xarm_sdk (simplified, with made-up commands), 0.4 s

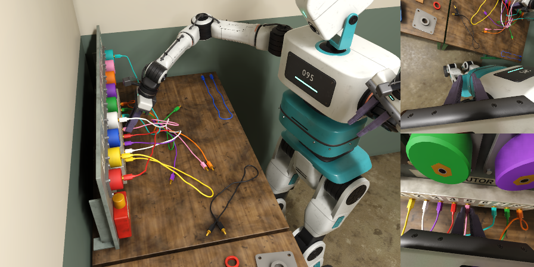R 609 -401 69, 44 -16 -88, -34 -94 0, 14. L 165 221 339, 3 -41 -91, 4 -91 41, 28. Base. Camera 896 659 953, -37 -66 -65, -87 49 0
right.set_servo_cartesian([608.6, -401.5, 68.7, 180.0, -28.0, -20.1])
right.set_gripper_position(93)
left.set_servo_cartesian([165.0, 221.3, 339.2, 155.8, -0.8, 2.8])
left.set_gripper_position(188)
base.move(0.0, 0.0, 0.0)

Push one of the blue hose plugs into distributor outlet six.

right.set_servo_cartesian([606.4, -402.8, 69.7, 179.9, -28.4, -20.5])
right.set_gripper_position(187)
left.set_servo_cartesian([164.3, 221.2, 339.3, 155.9, -0.9, 2.8])
left.set_gripper_position(191)
base.move(-0.4, 0.1, 0.0)
